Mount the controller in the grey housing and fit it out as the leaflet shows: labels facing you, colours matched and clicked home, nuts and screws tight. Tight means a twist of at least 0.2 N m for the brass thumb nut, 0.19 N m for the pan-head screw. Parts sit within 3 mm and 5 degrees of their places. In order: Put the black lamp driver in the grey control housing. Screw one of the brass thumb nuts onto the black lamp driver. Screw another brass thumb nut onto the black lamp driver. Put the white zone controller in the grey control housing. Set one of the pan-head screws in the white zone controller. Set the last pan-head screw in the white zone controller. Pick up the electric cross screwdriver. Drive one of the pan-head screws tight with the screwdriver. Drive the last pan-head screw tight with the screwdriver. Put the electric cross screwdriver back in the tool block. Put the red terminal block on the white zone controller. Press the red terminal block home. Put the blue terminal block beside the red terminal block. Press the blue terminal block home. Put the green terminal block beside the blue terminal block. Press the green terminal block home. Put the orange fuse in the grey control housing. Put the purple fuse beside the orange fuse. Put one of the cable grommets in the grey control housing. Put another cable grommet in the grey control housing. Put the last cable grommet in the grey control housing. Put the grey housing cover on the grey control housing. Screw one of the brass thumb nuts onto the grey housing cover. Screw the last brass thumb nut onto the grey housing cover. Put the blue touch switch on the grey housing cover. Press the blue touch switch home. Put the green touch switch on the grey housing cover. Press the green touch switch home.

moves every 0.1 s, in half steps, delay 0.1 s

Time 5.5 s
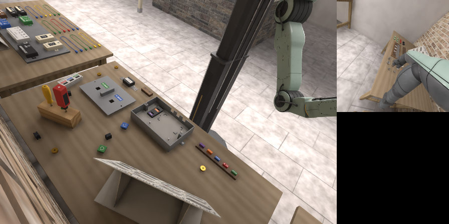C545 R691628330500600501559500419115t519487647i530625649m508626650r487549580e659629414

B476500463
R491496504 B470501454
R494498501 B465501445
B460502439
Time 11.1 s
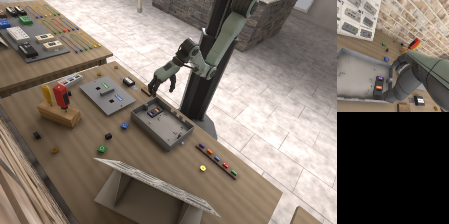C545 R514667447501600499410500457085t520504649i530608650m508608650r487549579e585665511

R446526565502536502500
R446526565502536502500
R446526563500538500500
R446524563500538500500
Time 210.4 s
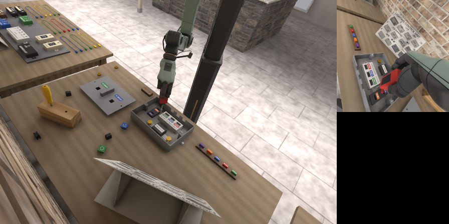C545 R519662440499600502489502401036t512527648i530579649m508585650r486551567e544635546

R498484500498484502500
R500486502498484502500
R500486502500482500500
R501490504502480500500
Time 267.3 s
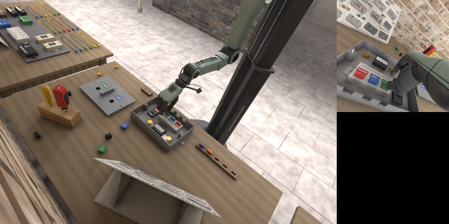C545 R523692434490599491423487437008t520538648i521577650m508552590r487548580e612636519

R500488502t499496501
Rt500501500
Rt501502499
Rt501503499
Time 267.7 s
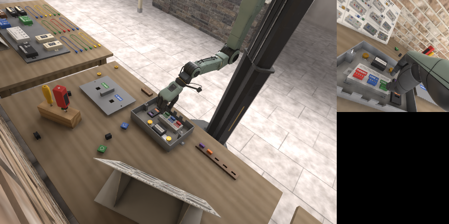C545 R523690435490599491423486437013t519533650i521577650m508552590r487548580e613636520

Rt500501499
R514492489
R533480473
R554478456502500498500
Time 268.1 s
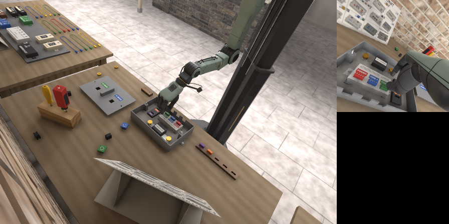C545 R524689433489599491423486437010t519535648i521577650m508552590r487548580e613636520

R572488444
R579496436502500498500
R580500434
R578500434501498496500
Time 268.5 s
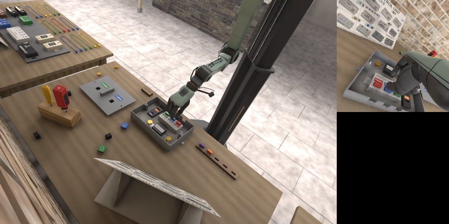C545 R538686422490599493423488438011t519535648i521577650m508552590r487548580e613636520

R579498436503498495500
R579500436
R579500436501500496500
R579500436501500494500
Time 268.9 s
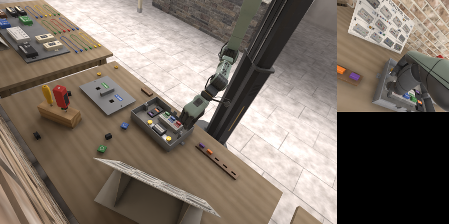C545 R556686407492599494423490437011t519535648i521577650m508552590r487548580e611636514

R578500434501498496500
R579506436501498496500
R575510441501498496500
R561516452502500498500
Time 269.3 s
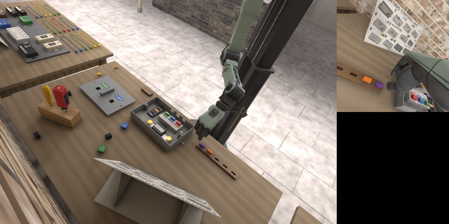C545 R574687393494600495423493437011t519535648i521577650m508552590r487548580e611635503

R544524464502500498500
R525520481
R509508494
hold
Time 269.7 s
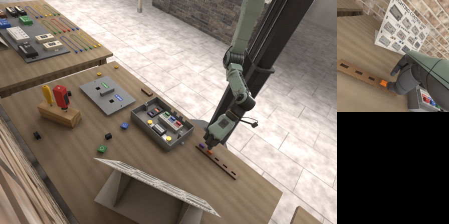C545 R584691384495600497423494437011t519535648i521577650m508552590r487548580e612633495

hold
hold
hold
hold
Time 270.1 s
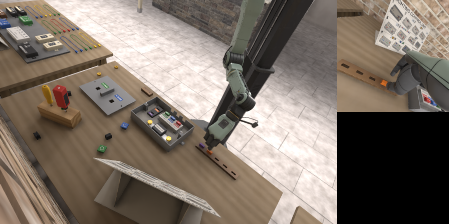C545 R584691384496600496423494437011t519535648i521577650m508552590r487548580e612633495

R500518500
R500536500
R500540500
R500532500
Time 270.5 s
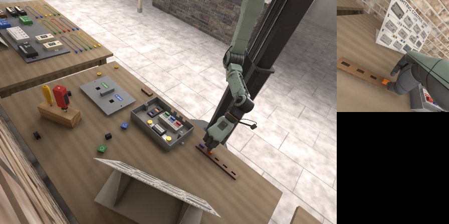C545 R584695384496600497423495437011t519535648i521577650m508552590r487548580e612633495

R500524500
R500518500
R500510500
hold
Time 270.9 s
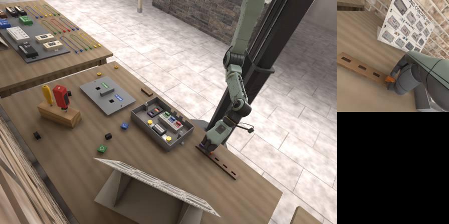C545 R584701384496600497423495437011t519535648i521577650m508552590r487548580e612633494

hold
Rt500501500
Rt500504500i500496500
hold
Rt500504500i500496500
Rt500504500i500496500
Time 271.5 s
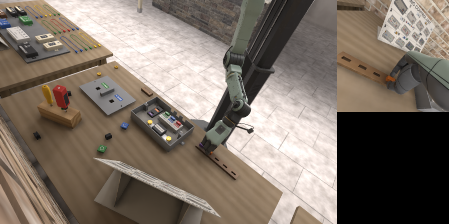C545 R584702384496600496423495437006t519538648i521574650m508552590r487548580e612633494

Ri500496500
Rt500504500i500496500
Rt500504500i501495500
Rt500502499i500497499
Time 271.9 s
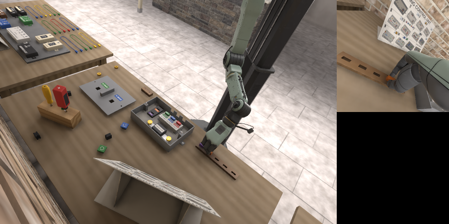C545 R584702384496600496423495437001t519541649i521570650m508552590r487548580e612633494

Rt501507498i501492497m500500497r500500498
Rt501513496i502487495m500499496r500500496
Rt501515495i502487495
Ri502486495m500500496r500500496
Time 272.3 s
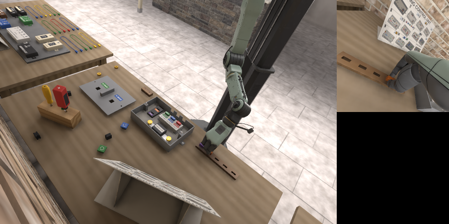C545 R584702384496600496423495437000t519542648i522568650m508552587r487548578e612633494

Rt502514495m500500496r500500497
Rm500500496r500500497
Rm500500496r500501497
hold
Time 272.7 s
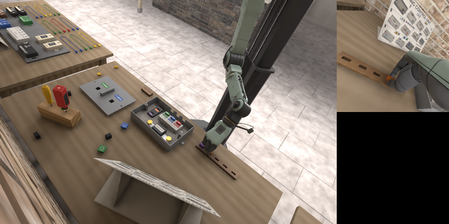C545 R584702384496600496423495437000t519543648i522568650m508552583r487548573e612633494

R500494500t502514496m500500496r500501497
R500466500
R496436503m500501497r500501497
R483420516
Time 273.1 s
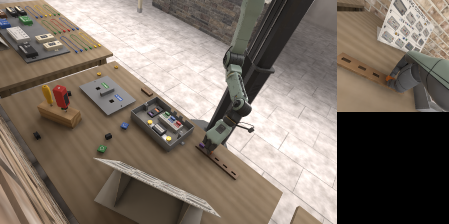C545 R584698384496600496423494437000t519543648i522568650m508552578r487550570e612633495

R466420534
R447442550m500501498r500501499
R432466563
R423484569
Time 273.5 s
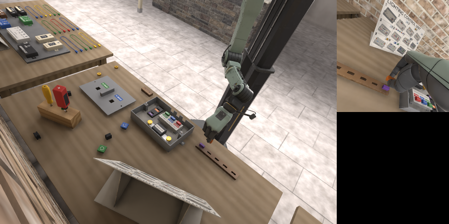C545 R577682391496600496423494436000t519543648i522568650m508554577r487551568e611634501

R423494569
R423498571
R423500571
R423500571500502502500
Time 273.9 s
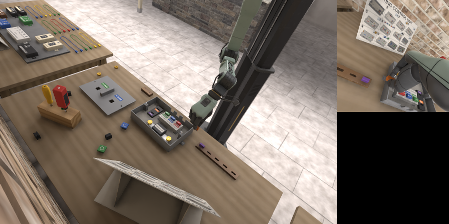C545 R560680407496600496423495436000t519543648i522568650m508554575r487551567e611636512

R425500571
R423500571
R423500569
R425500569
